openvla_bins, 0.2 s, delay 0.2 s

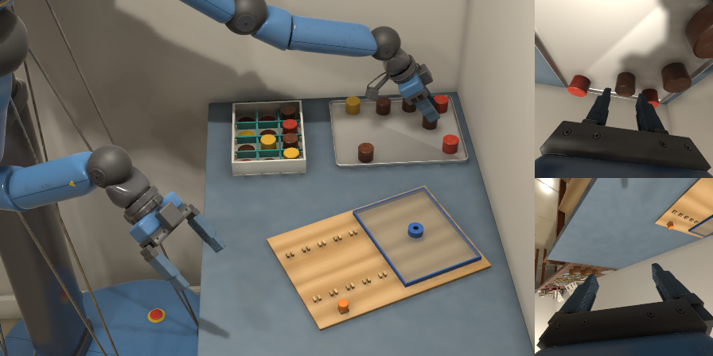R -117 146 1523, 66 74 11, 55 -58 60, 94. L 381 -161 2081, 57 60 56, -2 -67 74, 45. Base. Camera 1358, -4 -74 -68

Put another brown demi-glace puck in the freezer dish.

128 128 128 128 128 128 255 128 129 129 128 128 128 114 128 128 128
